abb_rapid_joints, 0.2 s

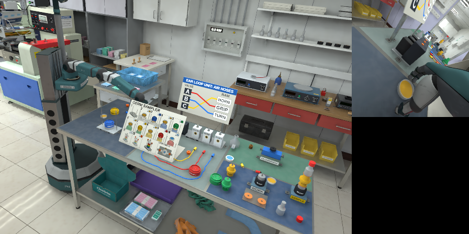R joints 28 84 28 31 0, 769 -366 875, 0 0 -100, 88 -47 0, 72, tips 15 3 125, 24 90 125, 6 90 125. Torso joints 701. Base. Camera 815 -1930 1786, 7 88 -47, 100 -4 9
MoveAbsJ [28.4,83.9,28.2,30.8,-0.3], vmax, fine, tool0;
g_MoveTo 72.1;
Set_thumb [15.2,2.8,124.6];
Set_index [23.7,89.7,125.4];
Set_middle [6.2,90.0,125.4];
Set_torso [701.0];
Set_base [0.0,0.0,0.0];

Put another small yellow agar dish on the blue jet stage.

MoveAbsJ [28.3,84.8,28.1,29.5,-0.2], vmax, fine, tool0;
g_MoveTo 64.2;
Set_thumb [15.2,6.3,124.7];
Set_index [23.6,84.7,125.4];
Set_middle [6.2,85.0,125.4];
